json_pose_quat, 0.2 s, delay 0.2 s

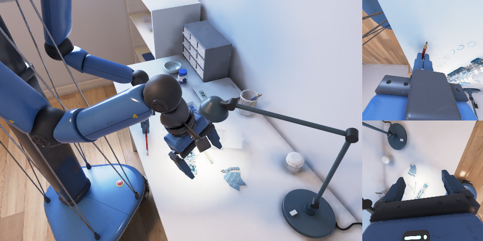R 624 -57 1070, 38 14 -92, -36 -89 -28, 94. L 292 189 782, 20 -32 -93, 85 53 0, 6. Camera 727 -425 1591, -28 64 -71, 92 40 0
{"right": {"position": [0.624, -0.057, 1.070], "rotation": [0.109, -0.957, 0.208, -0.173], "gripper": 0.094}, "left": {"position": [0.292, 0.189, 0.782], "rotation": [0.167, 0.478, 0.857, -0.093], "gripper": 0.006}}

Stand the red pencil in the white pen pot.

{"left": {"position": [0.291, 0.189, 0.804], "gripper": 0.000}}
